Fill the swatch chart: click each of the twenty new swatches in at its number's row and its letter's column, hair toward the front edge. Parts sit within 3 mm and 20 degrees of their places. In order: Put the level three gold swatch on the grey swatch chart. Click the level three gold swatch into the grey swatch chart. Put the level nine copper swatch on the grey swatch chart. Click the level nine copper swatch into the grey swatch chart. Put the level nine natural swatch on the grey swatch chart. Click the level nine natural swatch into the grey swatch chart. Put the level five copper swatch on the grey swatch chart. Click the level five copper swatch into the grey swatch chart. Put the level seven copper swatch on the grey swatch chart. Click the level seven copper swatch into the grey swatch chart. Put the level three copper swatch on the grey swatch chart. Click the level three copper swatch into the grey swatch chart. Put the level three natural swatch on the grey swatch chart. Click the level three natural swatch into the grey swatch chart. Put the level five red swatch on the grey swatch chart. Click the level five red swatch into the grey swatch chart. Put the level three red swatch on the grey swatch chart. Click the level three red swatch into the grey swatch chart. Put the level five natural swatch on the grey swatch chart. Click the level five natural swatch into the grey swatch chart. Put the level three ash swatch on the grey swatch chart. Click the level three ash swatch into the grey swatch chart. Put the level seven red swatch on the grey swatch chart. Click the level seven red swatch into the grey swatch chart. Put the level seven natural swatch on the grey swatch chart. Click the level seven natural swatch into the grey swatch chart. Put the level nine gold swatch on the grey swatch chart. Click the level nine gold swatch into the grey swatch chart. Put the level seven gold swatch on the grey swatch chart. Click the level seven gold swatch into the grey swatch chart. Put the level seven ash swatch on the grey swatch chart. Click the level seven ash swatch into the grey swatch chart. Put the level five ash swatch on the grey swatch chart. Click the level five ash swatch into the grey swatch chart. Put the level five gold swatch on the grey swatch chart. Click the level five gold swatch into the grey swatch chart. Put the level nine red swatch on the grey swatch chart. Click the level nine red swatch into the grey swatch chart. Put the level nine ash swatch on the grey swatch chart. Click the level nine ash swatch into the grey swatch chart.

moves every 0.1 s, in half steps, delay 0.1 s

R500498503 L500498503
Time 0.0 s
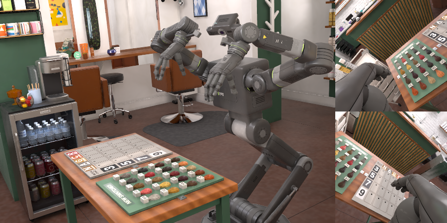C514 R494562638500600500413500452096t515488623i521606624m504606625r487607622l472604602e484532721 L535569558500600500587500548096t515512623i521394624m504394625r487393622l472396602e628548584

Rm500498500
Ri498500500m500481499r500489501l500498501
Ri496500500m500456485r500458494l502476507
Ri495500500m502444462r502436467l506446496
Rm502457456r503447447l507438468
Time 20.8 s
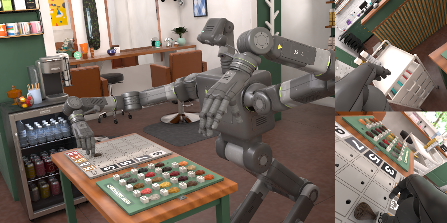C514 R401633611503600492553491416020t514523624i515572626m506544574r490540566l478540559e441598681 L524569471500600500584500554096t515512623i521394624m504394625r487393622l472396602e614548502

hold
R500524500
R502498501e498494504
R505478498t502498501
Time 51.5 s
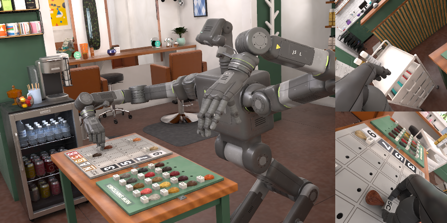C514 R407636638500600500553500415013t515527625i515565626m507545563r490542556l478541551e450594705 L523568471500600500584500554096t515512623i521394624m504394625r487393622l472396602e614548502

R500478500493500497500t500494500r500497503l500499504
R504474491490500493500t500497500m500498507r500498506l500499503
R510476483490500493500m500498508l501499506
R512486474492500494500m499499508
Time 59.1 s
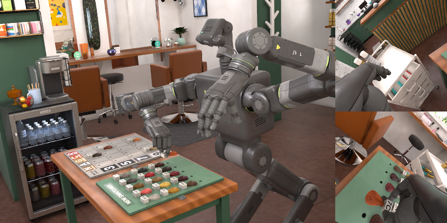C514 R476626583500600499553499415009t515529624i516562625m507544563r490541557l478541551e439595675 L523569471500600500584500554096t515512623i521394624m504394625r487393622l472396602e614548502

R407500614r500502499
R407500614e541480624
R407500614
R407498614
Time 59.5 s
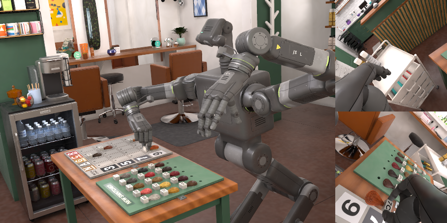C514 R458626606500600499553499415010t515529624i516562625m507545563r490543556l478542551e447592701 L523568471500600500584500554096t515512623i521394624m504394625r487393622l472396602e614548502

R408500612
R406500611
R406500611
R408500610
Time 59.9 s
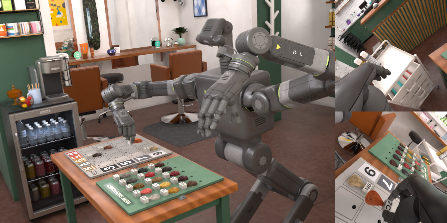C514 R439626628500600499553499415010t515529624i516562625m507545563r490543556l478542551e456588715 L523568471500600500584500554096t515512623i521394624m504394625r487393622l472396602e614549502

R418502599
R430508582
R449516558
R468522536
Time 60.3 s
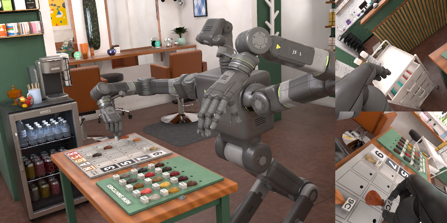C514 R424628645501600499553499415010t515529624i516562625m507545563r490543556l478542551e460587719 L523568471500600500584500554096t515512623i521394624m504394625r487393622l472396602e614548502

R485518518
hold
hold
hold
hold
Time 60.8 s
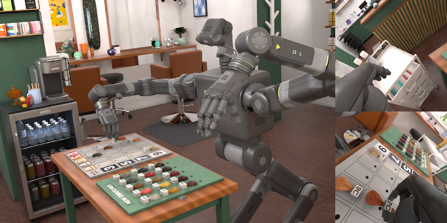C514 R422630648500600500553500415010t515529624i516562625m507545563r490543556l478542551e460587720 L523568471500600500584500554096t515512623i521394624m504394625r487393622l472396602e614548502

hold
R502498496
hold
hold
hold
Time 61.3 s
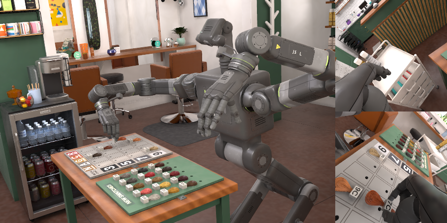C514 R423630647500600500553500415010t515529624i516562625m507545563r490543556l478542551e460587719 L523568471500600500584500554096t515512623i521394624m504394625r487393622l472396602e614548502

R501508503
R502516505
R502518505
R501514503
R500512500
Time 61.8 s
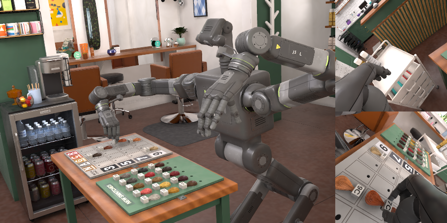C514 R423633648500600500553500415010t515529624i516562625m507545563r490543556l478542551e461588720 L523568471500600500584500554096t515512623i521394624m504394625r487393622l472396602e614548502

R500512500
R500512500
R500510500
hold
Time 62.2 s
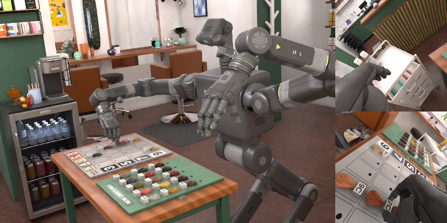C514 R423636648500600500553500415010t515529624i516562625m507545563r490543556l478542551e461588720 L523568471500600500584500554096t515512623i521394624m504394625r487393622l472396602e614548502

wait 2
R500500500t500508498i501492498
Rt500501500i500499500
Rt500499500i500501500
Rt500498500i500502500
Rt500498500i500502500
R500496500t500498500i500503500
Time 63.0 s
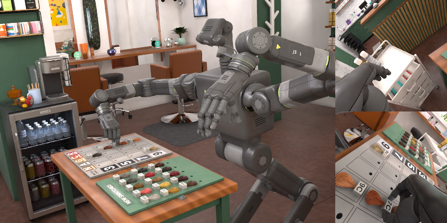C514 R423636648500600500553500415013t515526624i515565626m507545563r490543556l478542551e461588720 L523568471500600500584500554096t515512623i521394624m504394625r487393622l472396602e614548502

R500486500496500498500t500495500i500506500m500500503r500498504l500499501
R501478498493500497500t500496500i500506500m500499507r500499504l500498505
R506476492491500496500m500498508r500498507l500499504e501488503
R511478481490500493500m500499507l500499503
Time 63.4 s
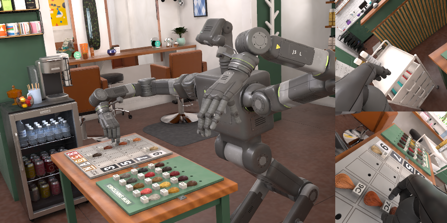C514 R423634647502600497553497415020t515522624i515570626m507544567r490542559l478540554e461587720 L523568471500600500584500554096t515512623i521394624m504394625r487393622l472396602e614548502

R512486474492500494500m500500505r500500503l500500502
R511498476494500495500r500500502
R507508484r500500502l501500502
R503518493
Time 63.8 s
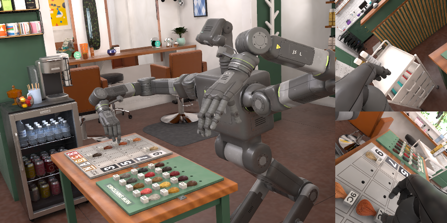C514 R425632643505600492553490416020t515522624i515572626m507543574r490541564l478540557e460587719 L523568471500600500584500554096t515512623i521394624m504394625r487393622l472396602e614548502

R501526498r500500502l500500502
R503534499r500499501l500500502
R503536499
R500534500499498497500
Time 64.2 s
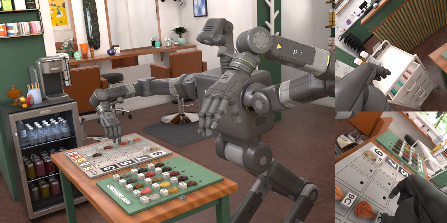C514 R425633642504600492552491415021t515522623i515572626m507543574r490540566l478540559e460588719 L524568471500600500584500554096t515512623i521394624m504394625r487393622l472396602e614548502

Rl501499500
Rt500501502
hold
R503518499
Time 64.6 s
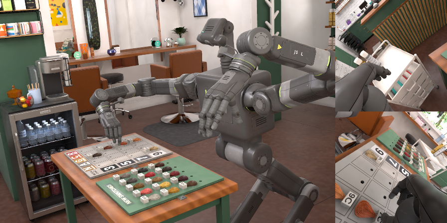C514 R425633642503600493553492415020t516522624i515572626m507543574r490540566l479539559e460588719 L523569471500600500584500554096t515512623i521394624m504394625r487393622l472396602e614548502

R503496499
R502478495t499500501
R505468489
R518470475
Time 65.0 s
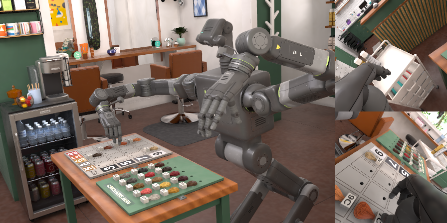C514 R425631641505600492553491416020t515522625i515572626m507543574r490540566l479539559e459587719 L523568471500600500584500554096t515512623i521394624m504394625r487393622l472396602e614549502

R536480450500500500500t501500499
R550490424504500502500
R562494401503500503500
R569498391503500503500
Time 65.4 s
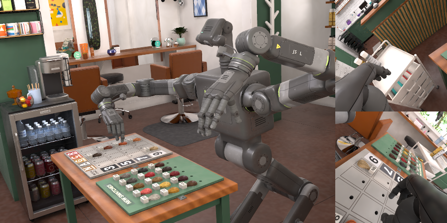C514 R433627630504600493553492416020t515523625i515572626m507543574r490540566l479539559e456589714 L523568471500600500584500554096t515512623i521394624m504394625r487393622l472396602e614548502

R572498390503500503500e459514440
R572498390504500502500e455512429
R573498388504500502500e454514418
R572500390504500502500e455514405
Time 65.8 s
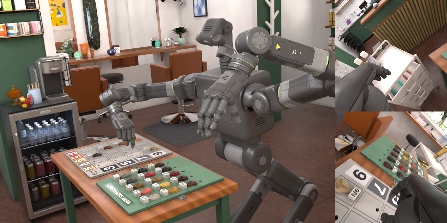C514 R447627608503600496553495416020t515522624i515572626m507543574r490540566l479539559e447592700 L523568471500600500584500554096t515512623i521394624m504394625r487393622l472396602e614548502

R571498392503502503500
R569500397
R561500409501500503500
R547506429502500501500
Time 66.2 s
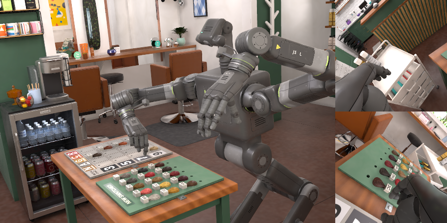C514 R461627586501600499553498415020t515522624i515572626m507543574r490540566l479539559e440595679 L523569471500600500584500554096t515512623i521394624m504394625r487393622l472396602e614548502

R533510451
R519512473
R509506491499500502500
hold
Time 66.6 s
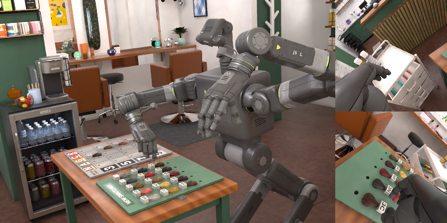C514 R467629577500600500553500415020t515522624i515572626m507543574r490540566l479539559e439596671 L523569471500600500584500554096t515512623i521394624m504394625r487393622l472396602e614548502

hold
R501498503
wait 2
R500498504
R499498506
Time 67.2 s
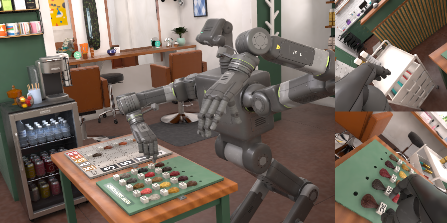C514 R468629577500600500553500415020t515522624i515572626m507543574r490540566l479539559e439596671 L523569471500600500584500554096t515512623i521394624m504394625r487393622l472396602e614549502

hold
hold
hold
R501514503
R501528503t500503500i500496500
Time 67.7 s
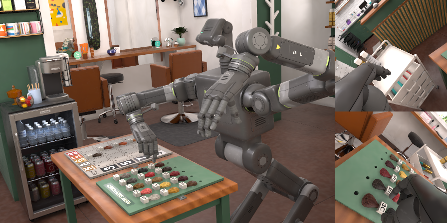C514 R467629577500600500553500415020t515522624i515572626m507543574r490540566l479539559e439596671 L523569471500600500584500554096t515512623i521394624m504394625r487393622l472396602e614548502

R501534503t500505500i500494500
R499526502e503506503
R501518503t500504500i500494500
R499508502t500504500i500494500
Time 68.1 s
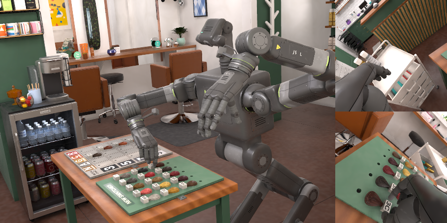C514 R468636577500600500553500415013t515527624i516566626m507543574r490540566l479539559e440598672 L523568471500600500584500554096t515512623i521394624m504394625r487393622l472396602e614548502

Rt499504500i500494500
Rt500502500i500496499
Rt500509498i501490497m500500498r500501498l500501499
R500496504t502516495i503484494m500500497r500500497l500500497
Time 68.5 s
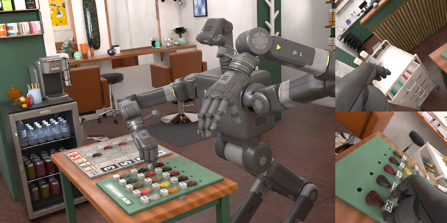C514 R468636577500600500553500415010t515528625i515563626m507543574r490540565l479539559e440598672 L523569471500600500584500554096t515512623i521394624m504394625r487393622l472396602e614548502

R499490502t502518494i503483494
R499484502t502519494i503482494m500500497r500500497l501500497
R499474502m500500497r500500497
R498466505m500500497l501501498
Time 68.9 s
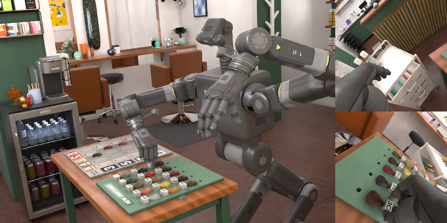C514 R467634577500600500553500415009t515529624i516563626m507544570r490540562l479539556e439597672 L523569471500600500584500554096t515512623i521394624m504394625r487393622l472396602e614548502

R477458516m500500497r500500497l500500498
R451458535
R420470556m500500497r500501497l500500498
R397486572
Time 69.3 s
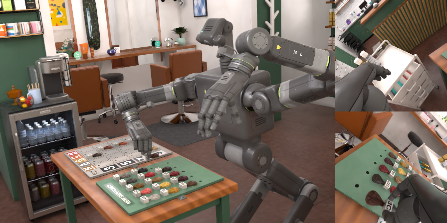C514 R459626583499600500553500415009t515529624i515563626m507544567r491540559l479539553e440594678 L523569471500600500584500554096t515512623i521394624m504394625r487393622l472396602e614548502

R385496580m500500497l500501498
R383498579e513490554
R383500579m500501498r499501499l500501499e510490540
R383498579e508490530
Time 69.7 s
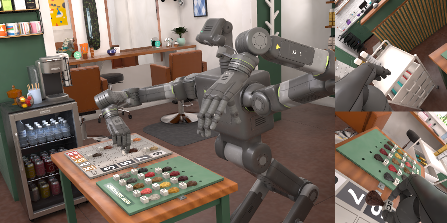C514 R435626599500600499553500415009t515529624i515563626m507544564r490541557l479540552e442593689 L523569471500600500584500554096t515512623i521394624m504394625r487393622l472396602e614549502

R385498580e503488517
R385498580r500501499l500501499
R382500581
R387500576
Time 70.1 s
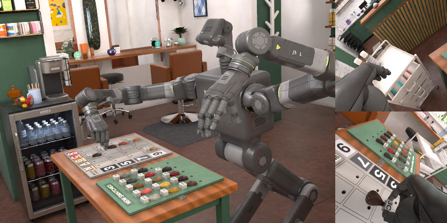C514 R411626614500600499553499415009t515529624i515563626m507545563r490542556l478542551e443591692 L523569471500600500584500554096t515512623i521394624m504394625r487393622l472396602e614549502

R399504568
R415506558
R441514539
R462522525502500501500
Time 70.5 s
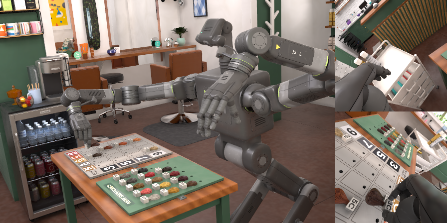C514 R393628626500600499553499415009t515529624i515563626m507545563r490542556l478542551e441590686 L523568471500600500584500554096t515512623i521394624m504394625r487393622l472396602e614549502

R484516510
R496506505
hold
hold
hold
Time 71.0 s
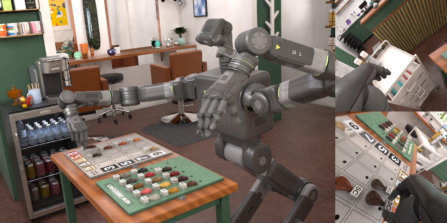C514 R391630628500600500553500415009t515529624i515563626m507545563r490542556l478542551e440590684 L523569471500600500584500554096t515512623i521394624m504394625r487393622l472396602e614549502

hold
hold
R503498499
hold
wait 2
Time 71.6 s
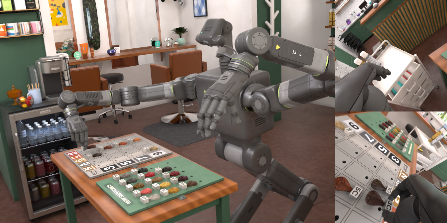C514 R391630627500600500553500415009t515529624i515563626m507545563r490542556l478542551e440591684 L523569471500600500584500554096t515512623i521394624m504394625r487393622l472396602e614549502

R502504505
R503512508
R503516508
R503516503
R502512501
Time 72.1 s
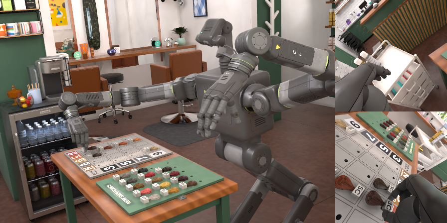C514 R392633628500600500553500415009t515529624i515563626m507545563r490542556l478542551e441592685 L523569471500600500584500554096t515512623i521394624m504394625r487393622l472396602e614549502

R502510501
R502510501e499494502
R501508503e499494502
R499502502
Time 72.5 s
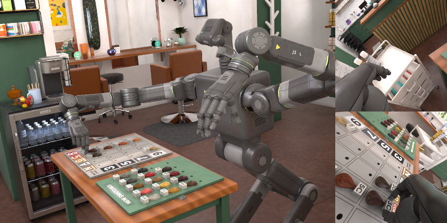C514 R392636628500600500553500415009t515529624i515562626m507545563r490542556l478542551e441592685 L523568471500600500584500554096t515512623i521394624m504394625r487393622l472396602e614548502

hold
R502498501
hold
hold
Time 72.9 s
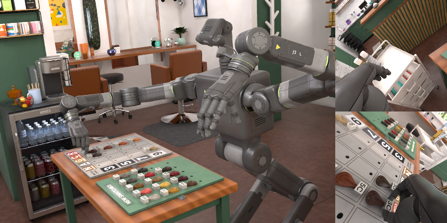C514 R392636628500600500553500415009t515529624i515563626m507545563r490542556l478542551e441592685 L523569471500600500584500554096t515512623i521394624m504394625r487393622l472396602e614548502

R502500501t501509498i501491498
Rt501500500i500499500
Rt500499500i500501500
Rt500498500i500502500
